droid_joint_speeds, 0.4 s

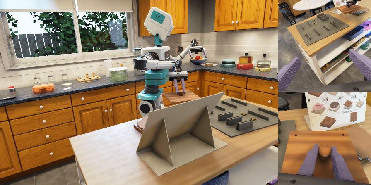R joints 122 86 -131 139 38 -112 -63, 353 -521 174, 27 -76 -59, -94 -33 0, 33. L joints 21 63 18 109 121 -92 140, 405 280 313, 27 -82 -50, -95 -30 -3, 128. Torso joints 394. Base. Camera 547 -1744 535, -36 89 -28, 93 36 -6

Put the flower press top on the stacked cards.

[-0.23, 1.12, 0.72, -0.28, -0.34, 0.93, -1.50, 0.99, 0.01, 0.00, 0.00, 0.00, 0.00, 0.00, 0.00, 0.00, -0.002, 0.000, 0.000, 0.000]
